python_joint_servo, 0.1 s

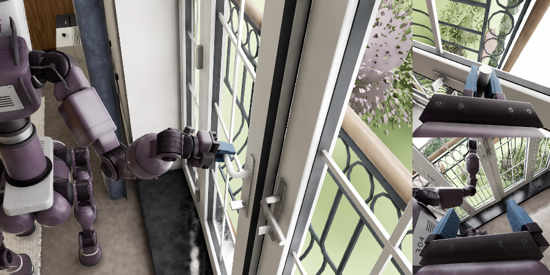R joints 50 59 0 143 -85 55 18, 468 -110 1179, 24 93 -28, 92 -30 -24, 94. L joints 58 28 39 92 -54 -82 -57, 636 683 1096, 6 95 -32, 2 32 95, 18. Torso joints 167. Camera 1401 382 1862, -72 22 -66, 27 96 2
right.servo_j([0.875, 1.036, -0.004, 2.504, -1.480, 0.963, 0.314])
right.gripper.move(0.094)
left.servo_j([1.009, 0.490, 0.686, 1.604, -0.944, -1.423, -1.002])
left.gripper.move(0.018)
torso.move(0.167)

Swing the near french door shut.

right.servo_j([0.867, 1.035, -0.001, 2.502, -1.476, 0.962, 0.306])
left.servo_j([1.028, 0.527, 0.697, 1.532, -0.952, -1.404, -0.971])
left.gripper.move(0.000)
